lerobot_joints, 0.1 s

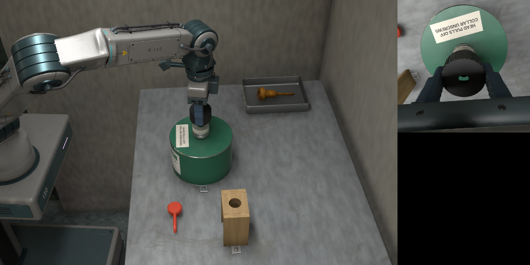R joints 34 43 66 87 -40 76 -140, 599 61 193, -1 0 -100, 7 100 0, 54. Torso joints 437. Camera 686 -873 993, -7 73 -68, 100 7 -3
{"j1.pos": 33.8, "j2.pos": 43.2, "j3.pos": 65.6, "j4.pos": 86.8, "j5.pos": -39.7, "j6.pos": 76.4, "j7.pos": -140.2, "grip.pos": 49, "t1.pos": 436.8}

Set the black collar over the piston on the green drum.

{"j1.pos": 33.8, "j2.pos": 44.6, "j3.pos": 65.1, "j4.pos": 88.6, "j5.pos": -41.2, "j6.pos": 74.1, "j7.pos": -139.1, "grip.pos": 40, "t1.pos": 436.2}
